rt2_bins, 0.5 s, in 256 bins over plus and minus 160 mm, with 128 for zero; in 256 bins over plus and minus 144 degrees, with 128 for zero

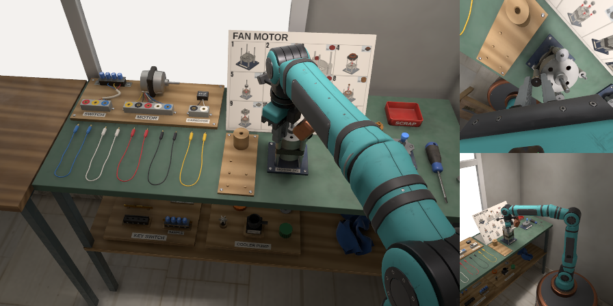R 487 399 131, 0 0 -100, 97 -24 0, 20. Camera -212 150 882, 58 33 -75, 49 -87 -1

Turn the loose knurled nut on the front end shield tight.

0 129 128 128 128 128 159 175
